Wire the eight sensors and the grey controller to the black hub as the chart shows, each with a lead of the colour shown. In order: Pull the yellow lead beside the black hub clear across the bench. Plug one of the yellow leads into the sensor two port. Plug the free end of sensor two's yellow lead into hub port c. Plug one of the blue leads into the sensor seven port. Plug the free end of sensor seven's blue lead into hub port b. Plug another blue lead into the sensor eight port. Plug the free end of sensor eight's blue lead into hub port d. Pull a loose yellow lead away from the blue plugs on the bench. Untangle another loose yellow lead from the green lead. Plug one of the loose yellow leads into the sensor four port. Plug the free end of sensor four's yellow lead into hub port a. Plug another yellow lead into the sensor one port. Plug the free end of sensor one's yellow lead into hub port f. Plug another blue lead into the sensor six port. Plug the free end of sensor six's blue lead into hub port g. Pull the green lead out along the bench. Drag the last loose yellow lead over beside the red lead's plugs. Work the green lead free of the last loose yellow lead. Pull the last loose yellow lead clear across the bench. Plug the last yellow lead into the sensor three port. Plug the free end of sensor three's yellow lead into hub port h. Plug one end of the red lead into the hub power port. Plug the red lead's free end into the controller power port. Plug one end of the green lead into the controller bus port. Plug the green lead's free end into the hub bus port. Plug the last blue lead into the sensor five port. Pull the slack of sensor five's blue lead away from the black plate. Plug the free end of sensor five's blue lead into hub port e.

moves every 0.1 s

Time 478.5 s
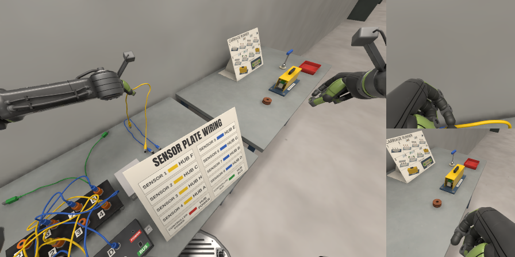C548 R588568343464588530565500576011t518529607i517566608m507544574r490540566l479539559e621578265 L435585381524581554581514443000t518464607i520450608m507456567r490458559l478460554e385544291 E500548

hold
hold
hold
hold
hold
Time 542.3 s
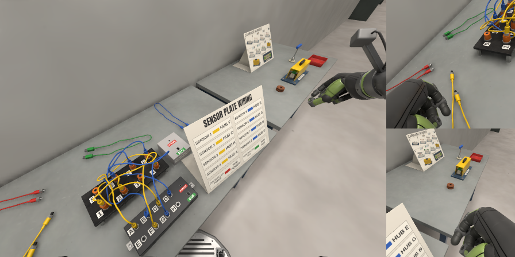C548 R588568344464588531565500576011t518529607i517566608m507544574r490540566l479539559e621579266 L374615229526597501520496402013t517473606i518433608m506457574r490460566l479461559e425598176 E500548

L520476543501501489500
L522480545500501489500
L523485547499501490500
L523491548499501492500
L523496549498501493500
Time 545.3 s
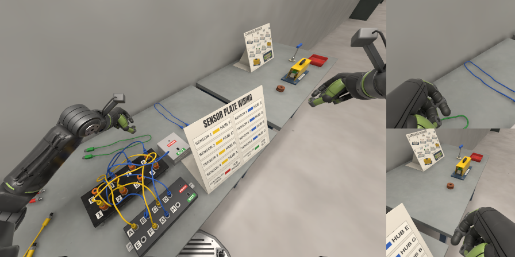C548 R588568343464588531565500576011t518529607i517566608m507544574r490540566l479539559e621579265 L440605352541589520545500411013t517473606i518433608m506457574r490460566l479461559e384596267 E500548

hold
hold
L500500498
hold
hold
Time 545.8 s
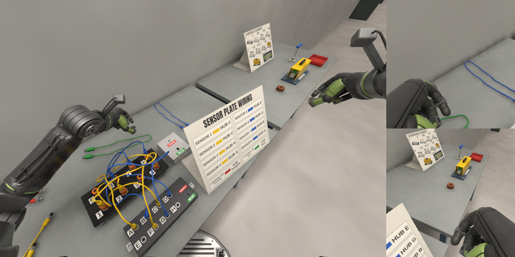C548 R588568344464588531565500576011t518529607i517566608m507544574r490540566l479539559e621579265 L440605351541589521545500411013t517473606i518433608m506457574r490460566l479461559e384596267 E500548

hold
B500500503
B500501512
B499502524
B498502535
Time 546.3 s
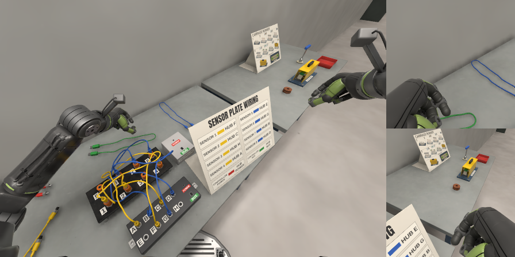C548 R588568344464588530565500576011t518529607i517566608m507544574r490540566l479539559e622579263 L440605351541589520545500411013t517473606i518433608m506457574r490460566l479461559e385596268 E500548

B498503545
B498504554
B498504563
B497504569
B497504573
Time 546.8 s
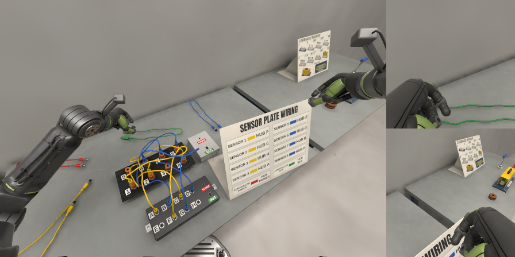C548 R588568343464588530565500576011t518529607i517566608m507544574r490540566l479539559e623579261 L440605351541589520545500411013t517473606i518433608m506457574r490460566l479461559e386596270 E500548

B497505576
B497505577
B496505576
B496505573
B497504569
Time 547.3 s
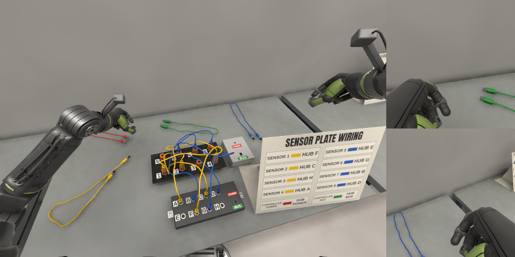C548 R588568343464588530565500576011t518529607i517566608m507544574r490540566l479539559e623579261 L440605351541589520545500411013t517473606i518433608m506457574r490460566l479461559e386596270 E500548

B498504563
B498503554
B498503545
B499502535
B499502524
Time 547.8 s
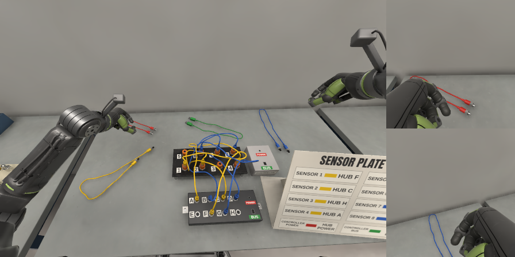C548 R588568344464588530565500576011t518529607i517566608m507544574r490540566l479539559e622579264 L440605351542589521545500411013t517473606i518433608m506457574r490460566l479461559e385596268 E500548

B499501512
hold
hold
hold
hold
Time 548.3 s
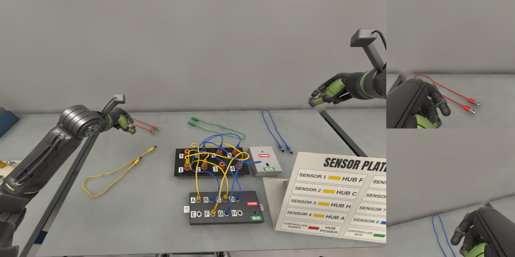C548 R588568344464588531565500576011t518529607i517566608m507544574r490540566l479539559e621579265 L440605351541589520545500411013t517473606i518433608m506457574r490460566l479461559e384596267 E500548

hold
L499501499
L498513498
L496527496500499500500
L495539495
L495546495501499499500
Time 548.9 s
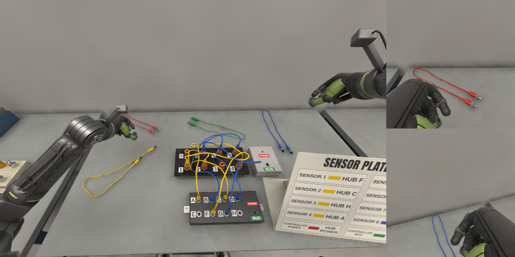C548 R588568344464588531565500576011t518529607i517566608m507544574r490540566l479539559e621579265 L439616351541589521546499411013t517473606i518433608m506457574r490460566l479461559e384599261 E500548

L497549497501499499500
L500548498
L503539500
L504527501
L503513500
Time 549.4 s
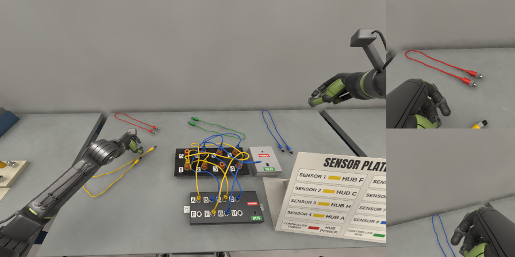C548 R588568344464588530565500576011t518529607i517566608m507544574r490540566l479539559e621579265 L439639351542588522546500411013t517473606i518433608m506457574r490460566l479461559e388606254 E500548

L501503499
hold
hold
hold
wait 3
L504505502
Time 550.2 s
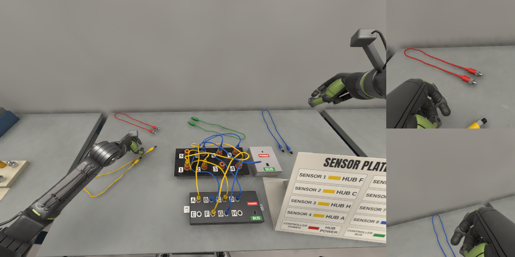C548 R588568344464588531565500576011t518529607i517566608m507544574r490540566l479539559e621579265 L440640351542588522547500412013t517473606i518433608m506457574r490460566l479461559e389607254 E500548

L510511504e509507505
L514516505e512509506
L515518506501501500500
L511515504
L506509501
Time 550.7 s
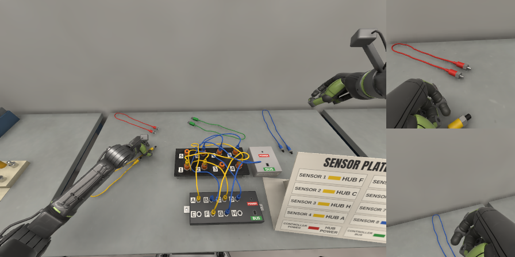C548 R588568344464588530565500576011t518529607i517566608m507544574r490540566l479539559e621579265 L446649354542588522546500411013t517473606i518433608m506457574r490460566l479461559e395611256 E500548

L502503500
hold
hold
hold
L499502499
L499504499499500500500
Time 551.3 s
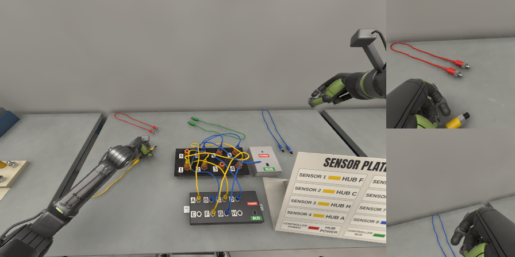C548 R588568344464588530565500576011t518529607i517566608m507544574r490540566l479539559e621579265 L447650354542588522546500411013t517473606i518433608m506457574r490460566l479461559e396612256 E500548

L500505499
L500504499
L500505499
L499505499
L499505499
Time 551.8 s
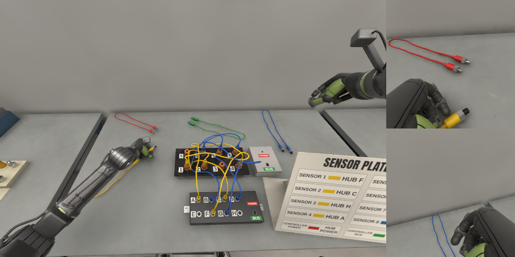C548 R588568344464588531565500576011t518529607i517566608m507544574r490540566l479539559e621579265 L447653354542588521546499411013t517473606i518433608m506457574r490460566l479461559e397613256 E500548

L499505499
L500505498
L500499499t500501500
Li499499500
L499499499
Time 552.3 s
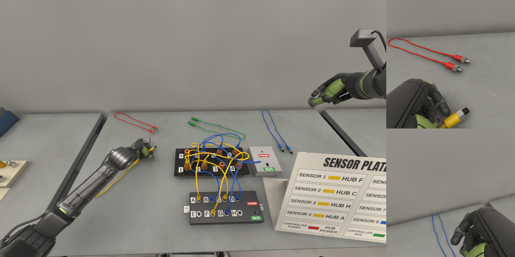C548 R588568344464588530565500576011t518529607i517566608m507544574r490540566l479539559e621579265 L447654354542588521546500411013t518473606i517433607m506457574r490460566l479461559e397613256 E500548

hold
hold
hold
Lt500499500i500501500
Lt500495500i501505500
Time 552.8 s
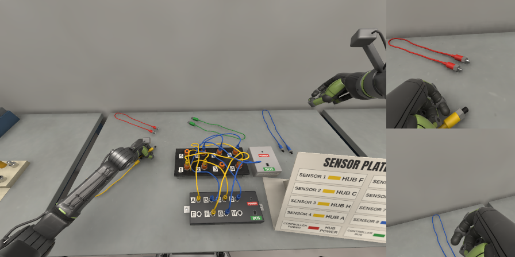C548 R588568344464588531565500576011t518529607i517566608m507544574r490540566l479539559e621579265 L447654354542588521546500411013t518473606i517433607m506457574r490460566l479461559e397613256 E500548

hold
Li500505500
Li500505500
Lt500499500
L500500499t500498500i501505500
